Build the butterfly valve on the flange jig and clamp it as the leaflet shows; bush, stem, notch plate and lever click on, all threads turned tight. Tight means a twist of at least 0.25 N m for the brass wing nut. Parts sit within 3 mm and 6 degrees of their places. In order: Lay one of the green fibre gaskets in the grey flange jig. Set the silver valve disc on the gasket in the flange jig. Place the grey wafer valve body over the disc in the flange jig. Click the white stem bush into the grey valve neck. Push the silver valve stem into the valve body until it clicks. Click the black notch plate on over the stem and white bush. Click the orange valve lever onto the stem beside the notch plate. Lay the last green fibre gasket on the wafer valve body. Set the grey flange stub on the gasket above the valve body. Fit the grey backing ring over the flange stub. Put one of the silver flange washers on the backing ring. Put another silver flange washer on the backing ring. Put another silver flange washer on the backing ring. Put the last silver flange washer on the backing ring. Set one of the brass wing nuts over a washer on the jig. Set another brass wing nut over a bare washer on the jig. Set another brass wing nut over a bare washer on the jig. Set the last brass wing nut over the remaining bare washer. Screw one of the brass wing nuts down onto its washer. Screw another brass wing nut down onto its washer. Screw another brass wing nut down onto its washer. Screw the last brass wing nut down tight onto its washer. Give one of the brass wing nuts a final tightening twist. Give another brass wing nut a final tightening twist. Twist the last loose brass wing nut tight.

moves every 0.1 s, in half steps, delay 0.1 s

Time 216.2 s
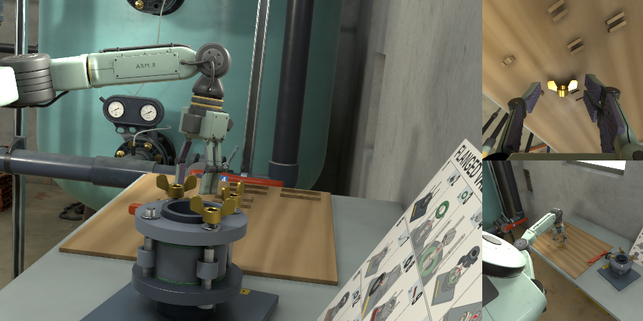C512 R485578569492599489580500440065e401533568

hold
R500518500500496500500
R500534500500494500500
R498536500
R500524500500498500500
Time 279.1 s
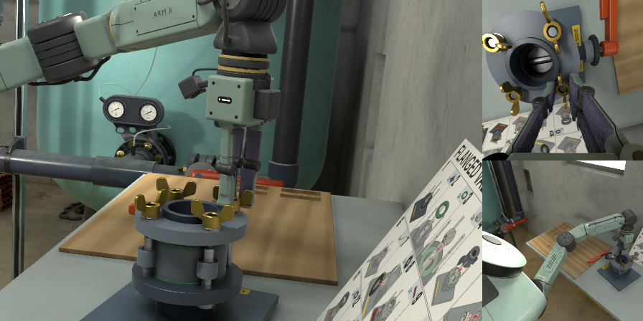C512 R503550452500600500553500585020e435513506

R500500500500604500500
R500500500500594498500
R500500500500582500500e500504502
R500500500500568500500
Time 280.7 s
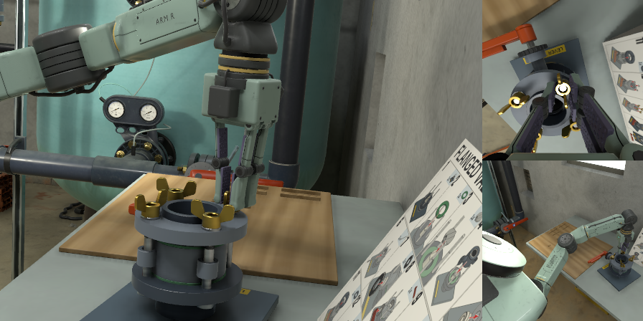C512 R504550452500600500580500440020e437517506

R500500498500534500500
R500500498500534500500
R500500498500532500500
R500500498498534500500
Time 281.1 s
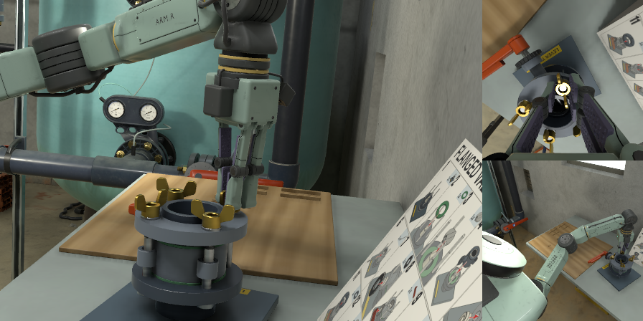C512 R504550452500600500564500423020e437517506

R500500498500532500500
R500500498500524500500
R500500498500518500500
R500500498500516500500
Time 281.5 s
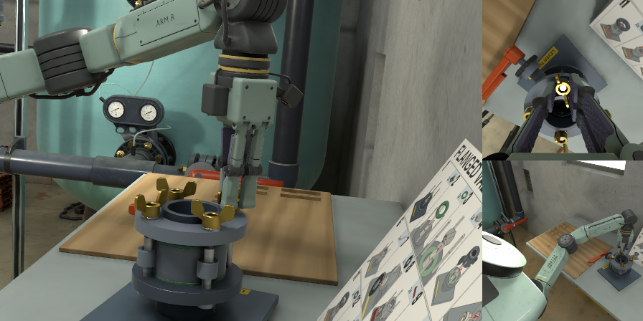C512 R504550452500600500546500411020e437518506

R500500498500514498500
R500500498500514498500
R500500498500514500500e498496500
R500500500500498500500
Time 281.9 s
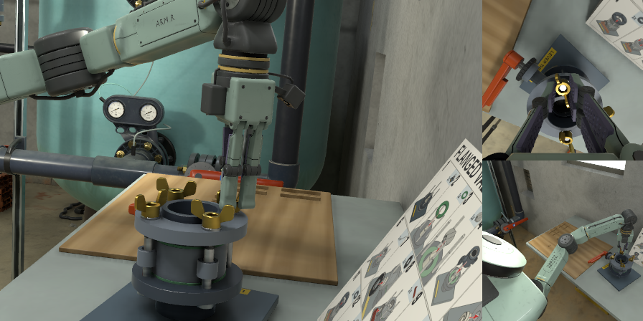C512 R504550452500600500538500408020e437518506

hold
hold
hold
hold
R500500500500498500516
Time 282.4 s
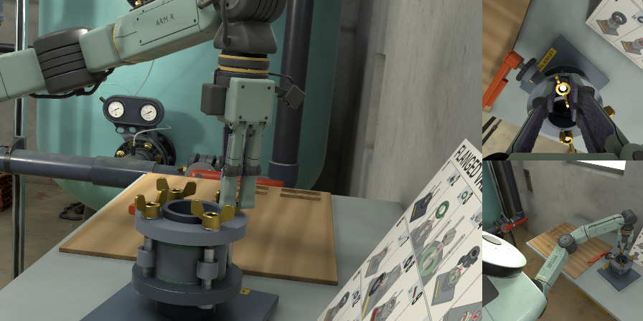C512 R504550452500600500539500408020e437517506

hold
hold
hold
hold
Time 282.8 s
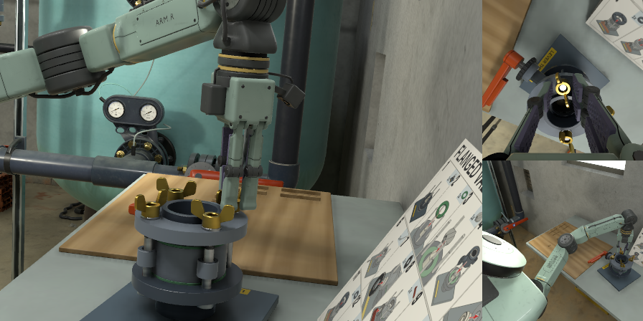C512 R504550452500600500540500408034e437517506

hold
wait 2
R500478500
R498452500500500500524
R484424504
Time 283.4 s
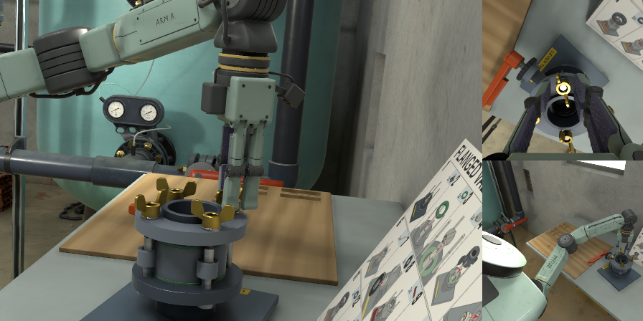C512 R504547452500600500540500408036e437515504

R469412508
R455410511
R452424514e476454518
R460444512e476458518
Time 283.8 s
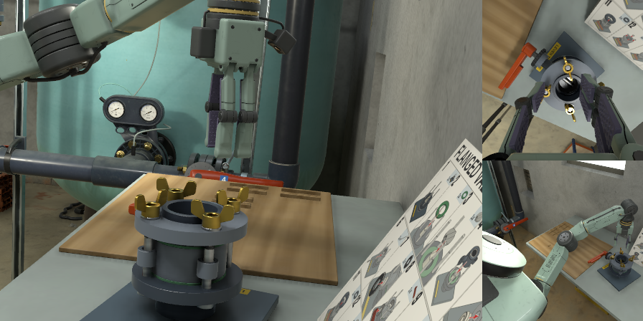C512 R498531453500600500540500408058e434509504

R473466507e482470511
R488486503
hold
hold
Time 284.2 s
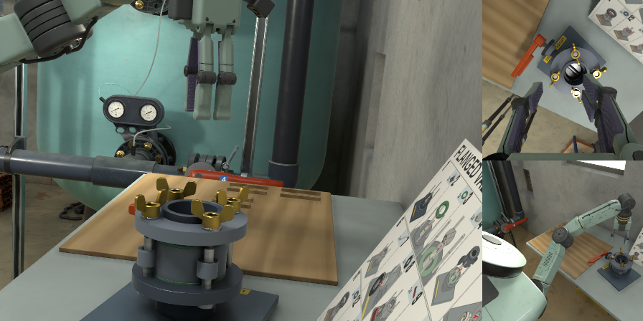C512 R492523455500600500540500408060e430502507

hold
R500500500
hold
hold
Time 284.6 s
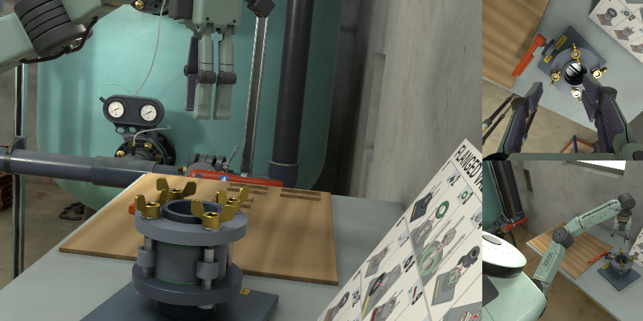C512 R492523455500600500540500408060e430503507

hold
hold
hold
hold
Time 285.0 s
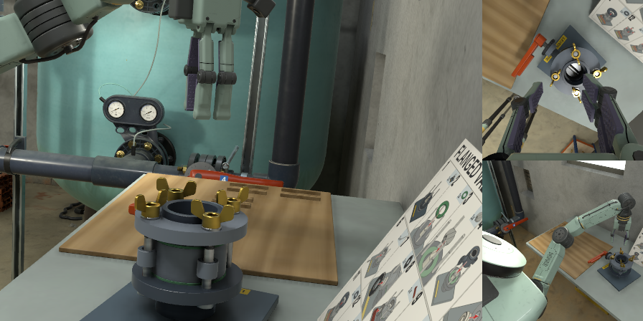C512 R492523455500600500540500408060e430503507

done
